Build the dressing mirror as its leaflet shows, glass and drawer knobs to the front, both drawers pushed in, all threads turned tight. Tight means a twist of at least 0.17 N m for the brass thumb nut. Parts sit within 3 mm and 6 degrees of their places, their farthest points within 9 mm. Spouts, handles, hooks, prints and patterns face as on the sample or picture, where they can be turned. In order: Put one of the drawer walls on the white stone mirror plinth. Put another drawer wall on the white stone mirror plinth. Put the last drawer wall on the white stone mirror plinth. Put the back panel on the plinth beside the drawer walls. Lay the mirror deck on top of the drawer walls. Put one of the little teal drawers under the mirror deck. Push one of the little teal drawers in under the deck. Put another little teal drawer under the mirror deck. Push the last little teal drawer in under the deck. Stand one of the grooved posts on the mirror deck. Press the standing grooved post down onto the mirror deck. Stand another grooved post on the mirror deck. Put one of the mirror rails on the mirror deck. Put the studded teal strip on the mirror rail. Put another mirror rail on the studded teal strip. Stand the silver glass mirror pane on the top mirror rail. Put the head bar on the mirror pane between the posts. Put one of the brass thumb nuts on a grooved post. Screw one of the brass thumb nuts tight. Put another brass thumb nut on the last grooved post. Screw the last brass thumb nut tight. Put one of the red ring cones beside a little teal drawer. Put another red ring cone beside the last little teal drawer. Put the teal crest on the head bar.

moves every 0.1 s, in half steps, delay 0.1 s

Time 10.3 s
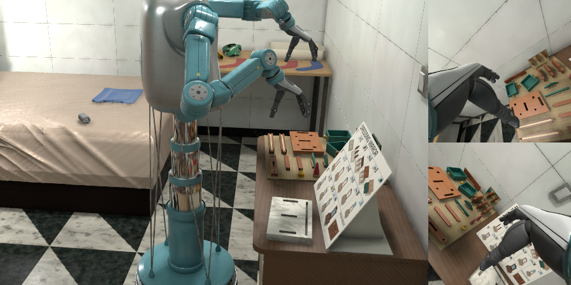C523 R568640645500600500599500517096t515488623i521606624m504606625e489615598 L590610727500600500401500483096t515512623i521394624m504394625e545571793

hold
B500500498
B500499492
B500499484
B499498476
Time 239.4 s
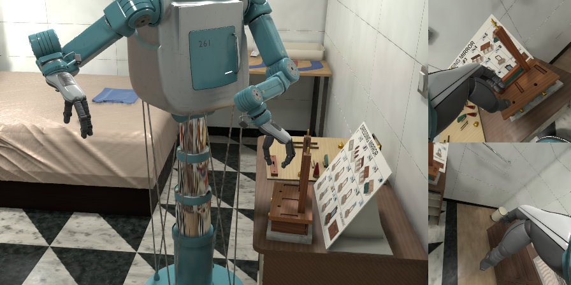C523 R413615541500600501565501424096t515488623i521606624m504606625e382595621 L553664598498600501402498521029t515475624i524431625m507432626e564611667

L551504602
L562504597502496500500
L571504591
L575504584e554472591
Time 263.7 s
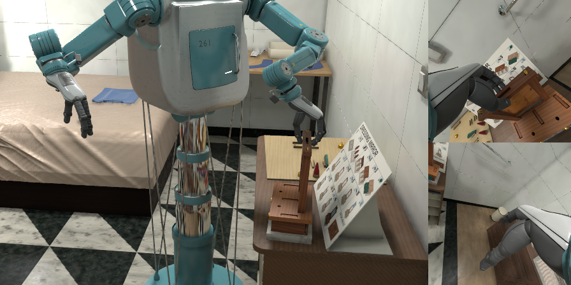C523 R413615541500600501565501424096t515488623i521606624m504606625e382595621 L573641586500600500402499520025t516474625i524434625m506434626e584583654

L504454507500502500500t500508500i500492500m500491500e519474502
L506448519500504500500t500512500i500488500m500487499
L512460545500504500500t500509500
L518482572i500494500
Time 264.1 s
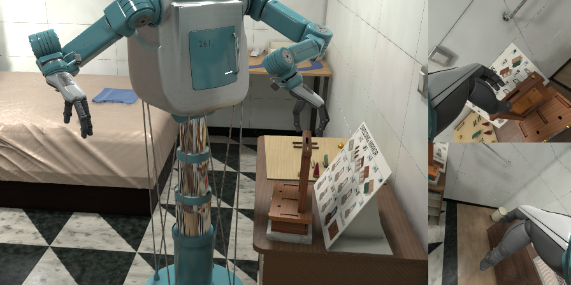C523 R413615541500600501565501424096t515488623i521606624m504606625e382595621 L574631588500600500402500522045t516484625i524423626m506423626e588578655

L520508592502498500500
L522526600502494500500e539512575
L520540600500490500500e531516577
L519548596500486500500e523520577
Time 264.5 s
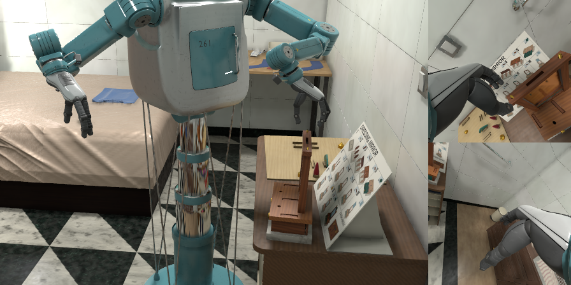C523 R413615541500600501565500424096t515488623i521606624m504606625e382595621 L578634608500600500402500520051t516486625i524420626m506420625e596580669

L518556594502484500500e514524573
L518560592502482500500e509524570
L515564589500478500500e504524567
L514566585500476500500
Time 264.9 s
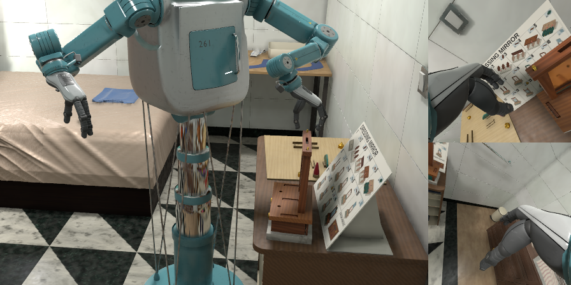C523 R413615541500600501565500424096t515488623i521606624m504606625e382595621 L582646628500600500400500507051t516486625i524420626m506420625e600584685

L514570585502476500500
L514572583500474500500
L513574581500472500500
L513576577500468500500e487520542
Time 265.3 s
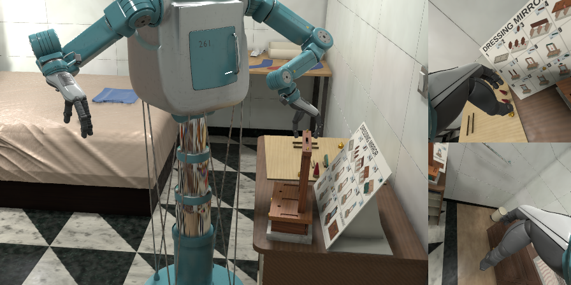C523 R413615541500600501565500424096t515488623i521606624m504606625e382595621 L584661646500600500401500489051t516486625i524420626m506420625e599589698

L511580571500466500500e484522530
L512582567500464500500e481526525
L511584561500464500500e477530517
L509584551500464500500e473532508
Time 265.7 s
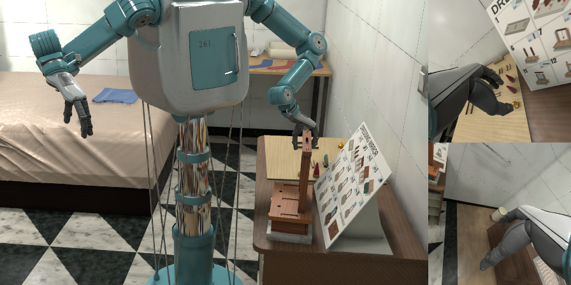C523 R413615541500600501565501424096t515488623i521606624m504606625e382595621 L587678661500600500407500464051t516486625i524420626m506420625e595594706

L506582536500464500500e471536496
L503576524500468500500e470536486
L501556512500480500500
L501534504
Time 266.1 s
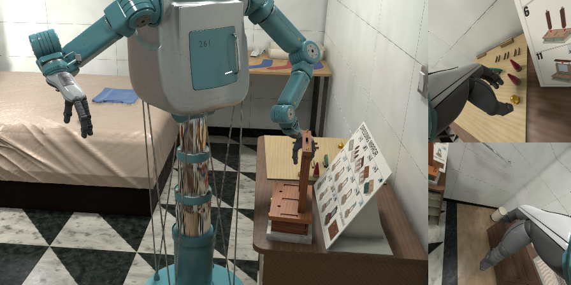C523 R413615541500600501565501424096t515488623i521606624m504606625e382595621 L588696668500600500419500442051t516486625i524420626m506420625e588603705

L500516500
hold
L500500498
hold
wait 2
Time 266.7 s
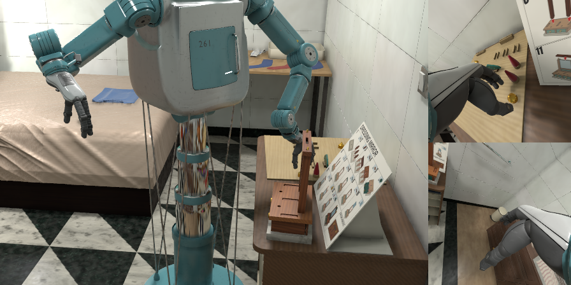C523 R413615541500600501565501424096t515488623i521606624m504606625e382595621 L588698668500600500419500441051t516486625i524420626m506420625e587604704

L500518498t499492500i500506500m501505500
L502534498500502500500t499487500i500511500m501511500
L502538498t500487500i500512500m500512500
L500532498t500488500i500513500m500512500
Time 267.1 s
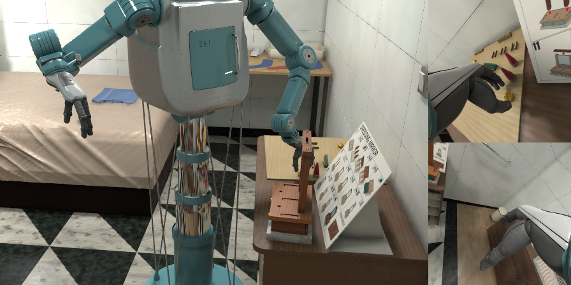C523 R413615541500600501565501424096t515488623i521606624m504606625e382595621 L588703668500600500418500442035t515477625i524428626m507427625e586605703

L500522498t500499500i500502500m500502500
L500512500t500495498i499503499m500502499
L500506500t501491497i499504498m500504498
L500504500t501489497i499507498m500506498
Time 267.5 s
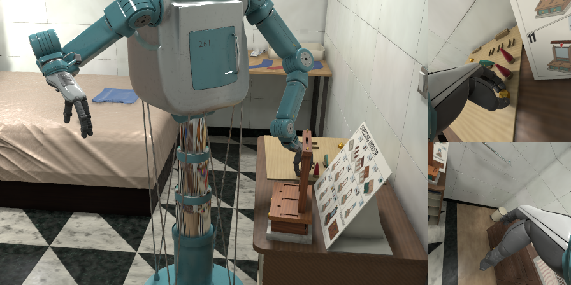C523 R413615541500600501565501424096t515488623i521606624m504606625e382595621 L588707668500600500418500442020t515469624i524435625m507434624e583608701

L500504500
hold
Lm499504499
hold
hold
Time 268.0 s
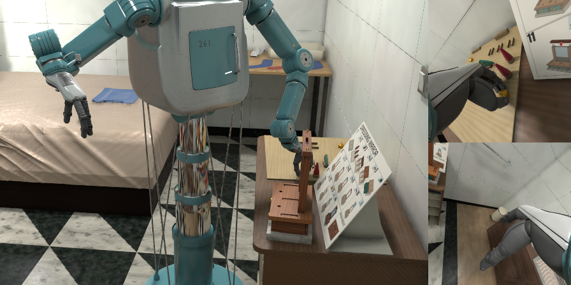C523 R413615541500600501565501424096t515488623i521606624m504606625e382595621 L588707668500600500418500442018t515469624i524436625m507435624e583608701

hold
hold
L500502502
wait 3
L500486500
L500468500500502500500
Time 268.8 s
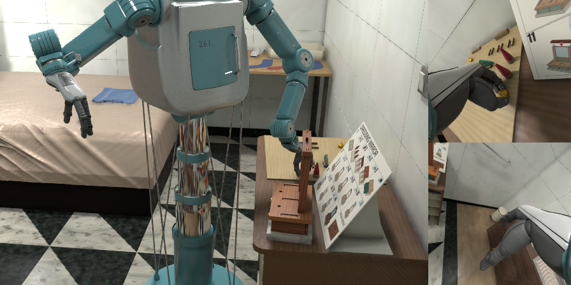C523 R413615541500600501565501424096t515488623i521606624m504606625e382595621 L588707668500600500418500442018t515469624i524436625m506435624e583608701

L502442498500508498500e530470518
L503420497500516500500e540458522
L503406493500526500500e543452528
L501402487502532500500e541450528
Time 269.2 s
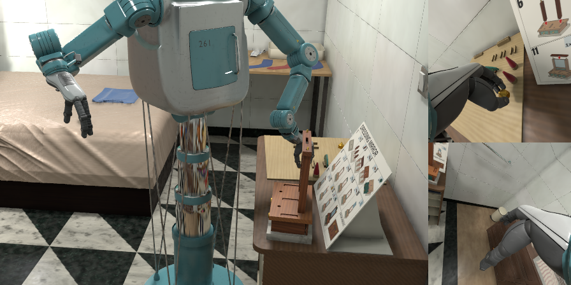C523 R413615541500600501565501424096t515488623i521606624m504606625e382595621 L589696667500600500415500447018t515469624i524436625m506435624e588602705

L500406482502536500500e536452523
L497412478500538500500e530454518
L493416475500540500500
L489420470502538500500
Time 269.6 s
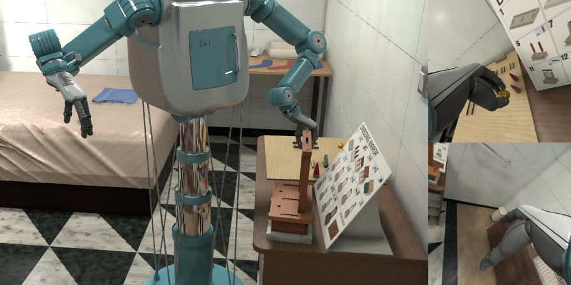C523 R413615541500600501565501424096t515488623i521606624m504606625e382595621 L589676664501600500404500470018t515469624i524436625m506435624e596592710

L486424462502538500500
L484426454500538500500
L480426447500538500500e518472480
L476428438500538500500e517474466
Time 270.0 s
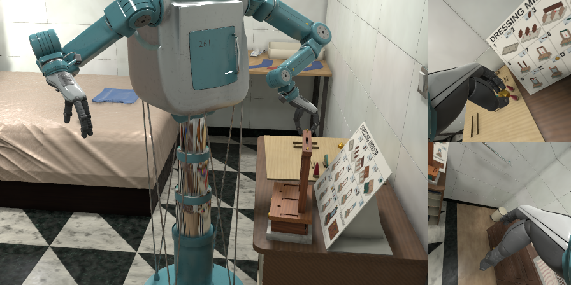C523 R413615541500600501565501424096t515488623i521606624m504606625e382595621 L586659656501600500400501499018t515469624i524436625m506435624e600585710

L472432426500534502500e512482450
L470436418500532502500t500491498e507486437
L468442411500526500500
L470448406500522500500
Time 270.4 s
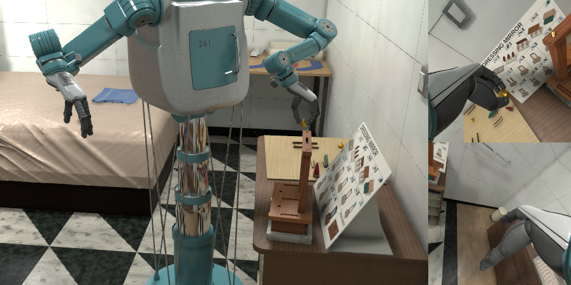C523 R413615541500600501565501424096t515488623i521606624m504606625e382595621 L579643639500600500404500527018t515469624i524436625m506435624e603581696

L471456402500514500500
L472460398500510500500e484492405
L473466395e477490405
L477470394498500500500e470490408
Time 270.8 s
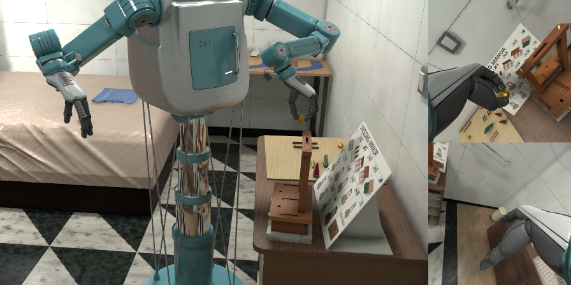C523 R413615541500600501565501424096t515488623i521606624m504606625e382595621 L573633617501600501407500536018t515469624i524436625m506435625e599580676

L481474394498496500500
L483478393498496500500
L487482392498496500500
L490484390498496498500
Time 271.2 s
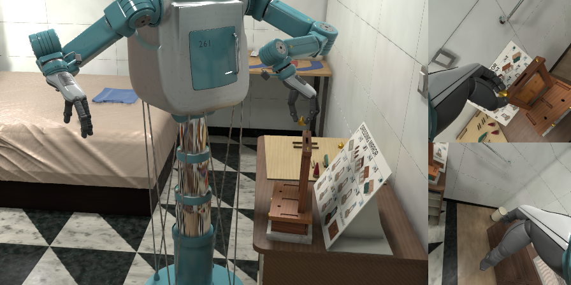C523 R413615541500600501565501424096t515488623i521606624m504606625e382595621 L569628595500600501406500534018t515469624i524436625m506435625e590578658

L493488393
L497494400500502500500e448476438
L502502422498506500500
L505510446498508498500
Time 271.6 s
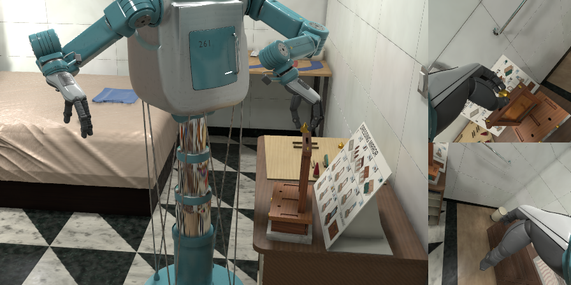C523 R413615541500600501565501424096t515488623i521606624m504606625e382595621 L568626575500600501406500533018t515469624i524436625m506435625e581575647

L505520474
L503524493
L500516500
L500506500
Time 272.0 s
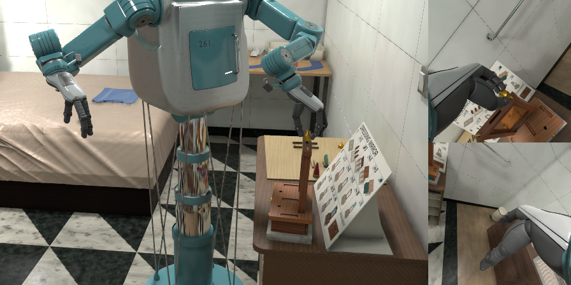C523 R413615541500600501565501424096t515488623i521606624m504606625e382595621 L569630568501600500407500536018t515469624i524436625m506435625e577575643

hold
hold
hold
L504510499
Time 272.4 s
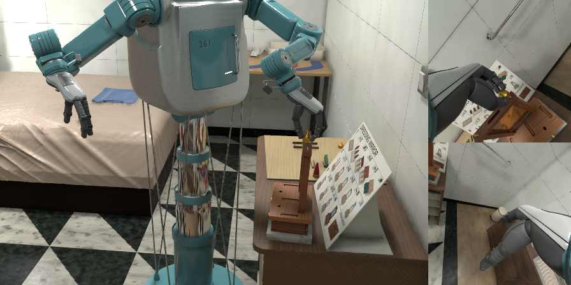C523 R413615541500600501565501424096t515488623i521606624m504606625e382595621 L569631568501600500407501536018t515469624i524436625m506435625e577575643

L506522499500500502500
L503524497
L502520500
L500516500
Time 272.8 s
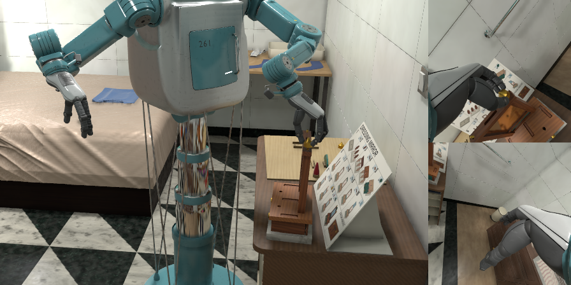C523 R414615541500600501565501424096t515488623i521606624m504606625e382595621 L569634567500600500407500536018t515469624i524436625m506435625e576577643

L502512500
L500506500
hold
hold
hold
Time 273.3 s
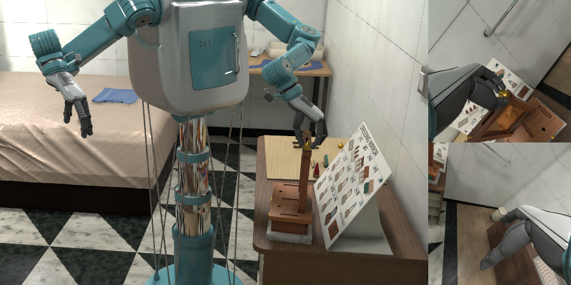C523 R413615541500600501565501424096t515488623i521606624m504606625e382595621 L569636567500600500407500536018t514469624i524437625m506435625e575578643

hold
L502502502499502496500
L503500503497502495500
L503500503497502495500
L500500502
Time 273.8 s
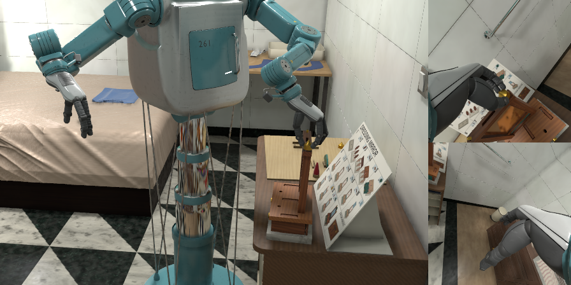C523 R413615541500600501565501424096t515488623i521606624m504606625e382595621 L570636568502600499407503537018t515469624i524436625m506435625e576578644

L500500500500504500500
L500500500500508500500
L500500500500518500500
L500502500500530500500
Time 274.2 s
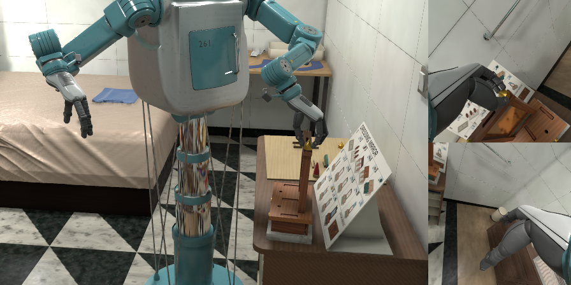C523 R413615541500600501565501424096t515488623i521606624m504606625e382595621 L570636568503600498409503542018t515469624i524436625m506435625e577578645

L500502502500552500500e541488530
L500502502500572500500
L500502502500584500500
L498502502500588500500e551478546
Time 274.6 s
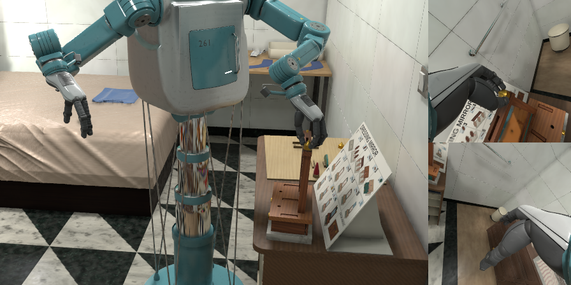C523 R413615541500600501565501424096t515488623i521606624m504606625e382595621 L570636568502600497440503580018t515469624i524436625m506435625e587575653

L498502502500586500500
L498502500500584500500
L500502500498574502500
L502502500498564502500
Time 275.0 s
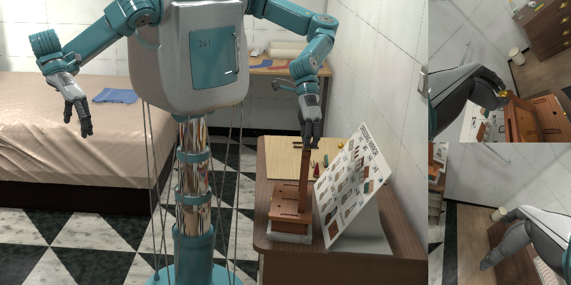C523 R413615541500600501565500424096t515488623i521606624m504606625e382595621 L569636568501600497490503599018t515469624i524436625m506435625e593571659

L502502500500554500500
L502502500500548500500
L500502500500544500500
L500502500498542500500
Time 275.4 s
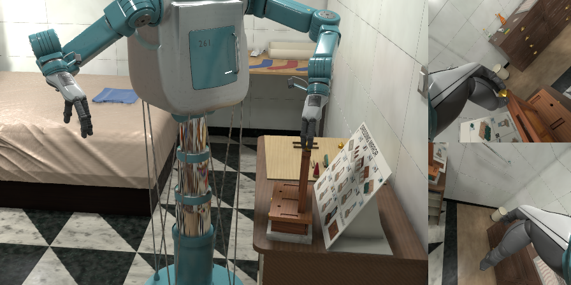C523 R413615541500600501565500424096t515488623i521606624m504606625e382595621 L569636568499600497528503596018t515469624i524436625m506435625e595568659

L500502500500544500500
L500502498500544500500
L500502498500548498500
L500502500500550498500
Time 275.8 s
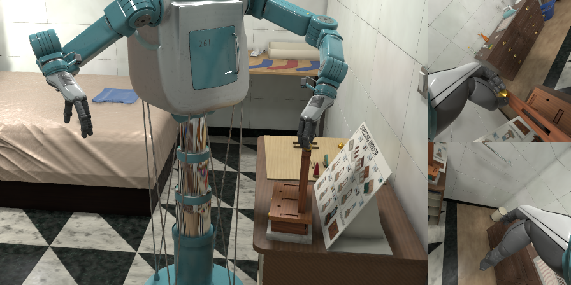C523 R413615541500600501565501424096t515488623i521606624m504606625e382595621 L569636568498600497560504580018t515469624i524436625m506435625e591573656

L500502500500546500500
L500502500500536500500
L500502500500520500500t500491497i499504499m501505498
hold
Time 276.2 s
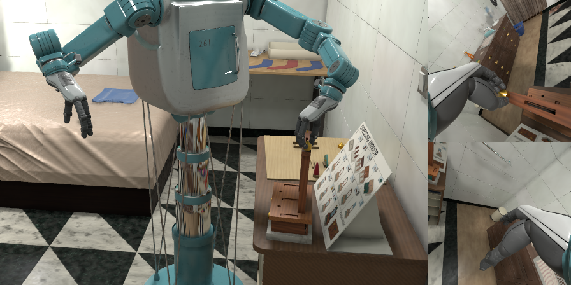C523 R413615541500600501565501424096t515488623i521606624m504606625e382595621 L569636568497600498578504562018t515469624i524436625m506435625e586574651

hold
L500500500500488500500t500493499i500503500m500504499
L502500498500474500500t500498500i500501500m500501500e525492521
L503500497500460498500t500501500i500499500m500499500
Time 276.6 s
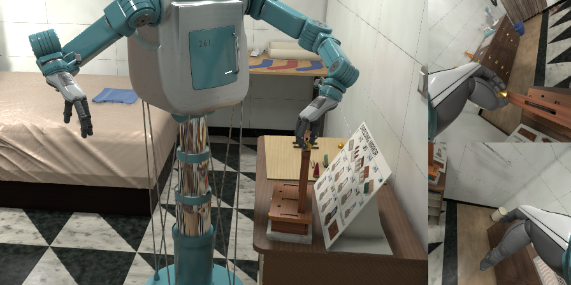C523 R413615541500600501565501424096t515488623i521606624m504606625e382595621 L569636568497600498575504566018t515469624i524436625m507435625e586574651

L503500497500450498500i500498500m500499500
L502500498500450500500t501502500i500498500m500498500
L500500498500452502500t501502500i500498500m500498500
L500500500498456502500i500498500
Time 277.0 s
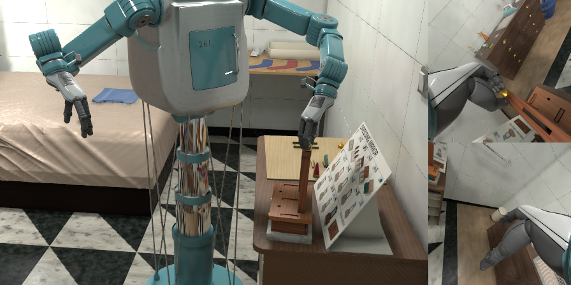C523 R414615541500600501565500424096t515488623i521606624m504606625e382595621 L570636567499600497549503587023t515471624i524434625m507433625e592571657

L498500500498460502500
L500498500500460500500t500502500
L500500500502458500500t500503500i500499500
L498500500500454500500m499499500
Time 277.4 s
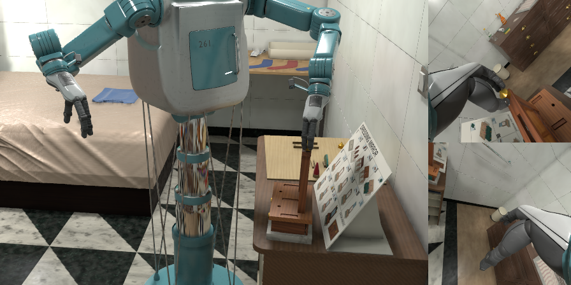C523 R413615541500600501565501424096t515488623i521606624m504606625e382595621 L570636567499600497521503598026t515473624i524432625m507432625e595566658

L498500500500450500500i500499500
L500500500500442500500m500499500e490514492
L500500498500434500500
L499498496498424500500
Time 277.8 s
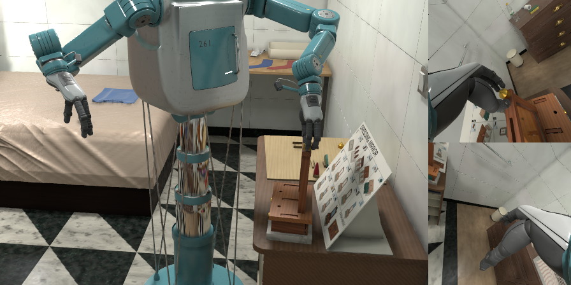C523 R413615541500600501565501424096t515488623i521606624m504606625e382595621 L570636568501600497476503597029t515475624i524431625m507431625e593568657

L498500498498416500500e464522465
L500500498500412500500
L500500498500412500500
L500500500500412500500
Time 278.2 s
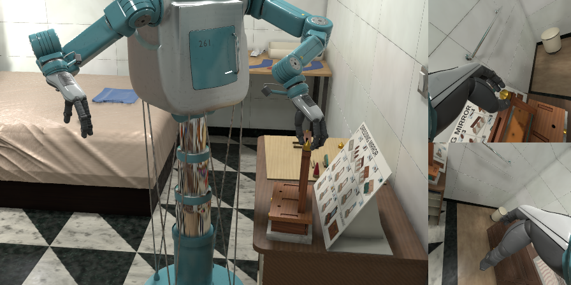C523 R413615541500600501565501424096t515488623i521606624m504606625e382595621 L570636567502600497429503570029t515475624i524431625m507431625e587572651

L498502500502414500500e427510444
L498502500502416500500
L500500498502422500500
L498500500502440500500
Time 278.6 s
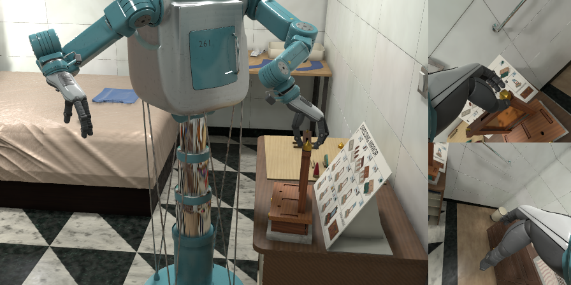C523 R413615541500600501565501424096t515488623i521606624m504606625e382595621 L570636567503600499401503515029t515475624i524431625m507431625e572575640

L498500500500462500500
L500502502500482498500
hold
L500500500500500500500
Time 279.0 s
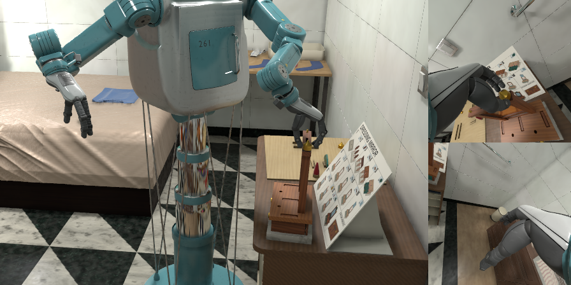C523 R413615541500600501565501424096t515488623i521606624m504606625e382595621 L570636567503600500401503490029t515475624i524431625m507431625e561575634

hold
Lt500498500i500503500m500502500
L502500500t500496500i500505500m500505500
L502500502500502500500i500505500
L502500502500504500500t500497500i500505500m500505500
Lt500502500i500504500m500505500
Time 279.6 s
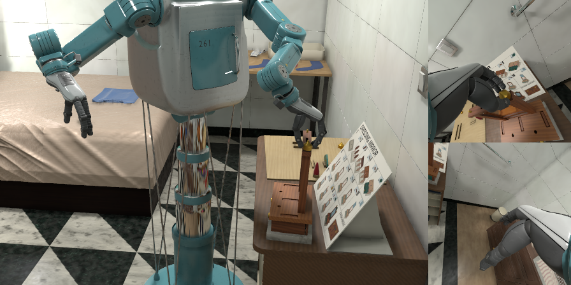C523 R413615541500600501565501424096t515488623i521606624m504606625e382595621 L570636568503600500400503491022t515472624i524436625m507435625e562575635

L500500500500504500500t500498500i500501500m500501500
L498500500500508500500t501493499i499502499m500501499
L498502500500516500500t501488497i499503498m499502498
L500502500500528500500i499504498
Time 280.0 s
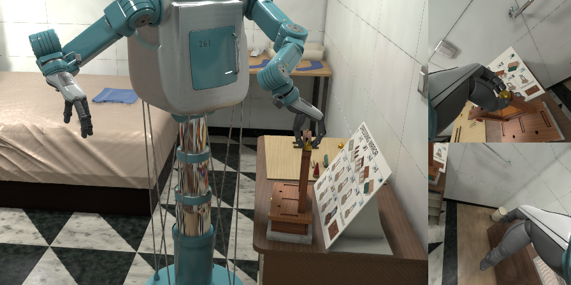C523 R413615541500600501565501424096t515488623i521606624m504606625e382595621 L570636568503600500400503495020t515472624i524437626m507437625e563575635

L500502500500550500500t501490497i499507498m500505498e555496529
L500502502500572500500t500493498i499506499m500504499
L498502502500584500500t500494499
L498502502500588500500i500505499e575484553
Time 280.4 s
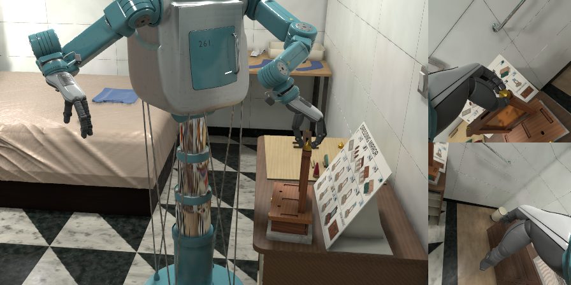C523 R413615541500600501565500424096t515488623i521606624m504606625e382595621 L570636568503600499405504529018t516470624i523437625m506437624e574575641

L498502502500588502500t499492498
L498502502500588502500t499490497i499506498
L500502502500588502500e551476548
L500502502500588500500m500504499
